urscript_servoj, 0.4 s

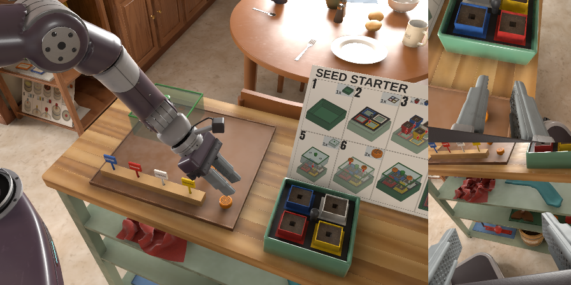R joints 53 48 13 130 65 55 -9, 289 -217 1024, 33 80 -50, 92 -40 -4, 94. L joints 17 14 81 61 -90 -37 -144, 493 182 968, 49 -48 -72, -70 -71 -1, 28. Torso joints 832. Base. Camera 284 -286 1609, 25 66 -71, 92 -39 -4
servoj([0.9255, 0.8299, 0.2324, 2.2608, 1.1368, 0.9605, -0.1484]) # right
rq_move(0) # right
servoj([0.3041, 0.2408, 1.4135, 1.0574, -1.5761, -0.6524, -2.5046]) # left
rq_move(180) # left
set_torso([0.832])
set_base([0.000, 0.000, 0.0000])

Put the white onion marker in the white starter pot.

servoj([0.9240, 0.8294, 0.2325, 2.2610, 1.1392, 0.9599, -0.1488]) # right
servoj([0.6244, 0.1677, 1.4688, 1.1555, -1.7520, -0.7823, -2.6548]) # left
set_base([0.000, 0.000, -0.0001])
